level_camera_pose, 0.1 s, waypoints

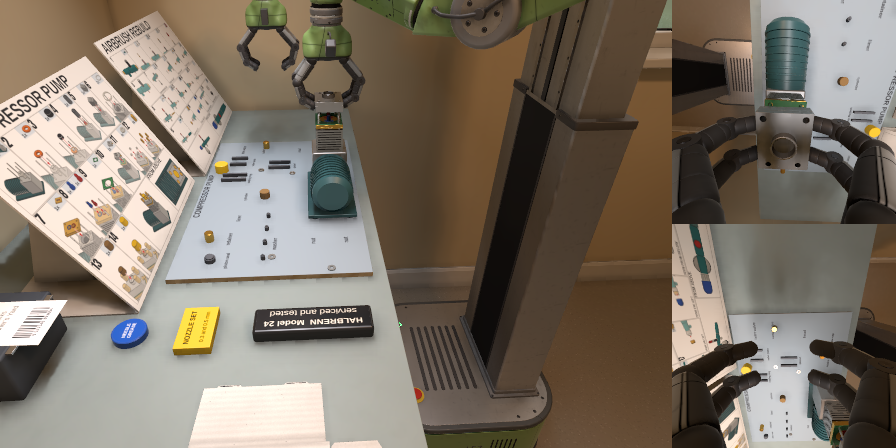R -158 269 1093, 0 100 0, 100 0 6, 52, tips 18 -34 134, 18 34 134, -18 34 134, -18 -34 134. L -16 287 876, 1 100 0, -100 1 -7, 49, tips 18 33 137, 18 -33 134, -18 -33 134, -18 32 134. Base. Camera 1278, 0 55 84, 100 0 0
R461567523500600500600500506052t500500500i500500500m500500500r500500500 L496572469501600500400501493049t500500500i500500500m500500500r500500500 B500500500

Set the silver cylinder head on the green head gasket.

Rt500501500 L496577469500600500400500494034t500493498i500511497m500511498r500488497
